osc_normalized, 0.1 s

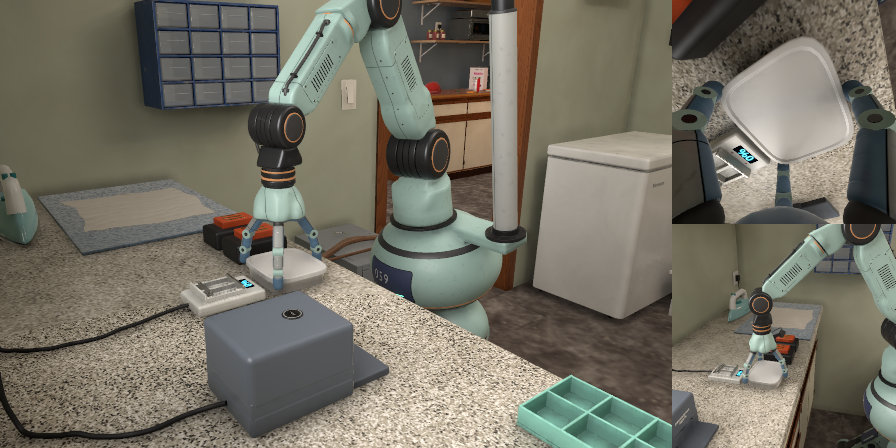R 420 118 30, 0 -1 -100, -46 89 -1, 140, tips 0 -79 147, 68 38 148, -68 38 147. Camera 883 924 399, -56 -77 -30, -81 59 0

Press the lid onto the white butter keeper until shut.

[0.000, 0.000, 0.000, 0.000, 0.000, 0.000, -0.71, 0.000, 0.056, -0.003, -0.065, -0.039, -0.012, 0.068, -0.046, -0.018]
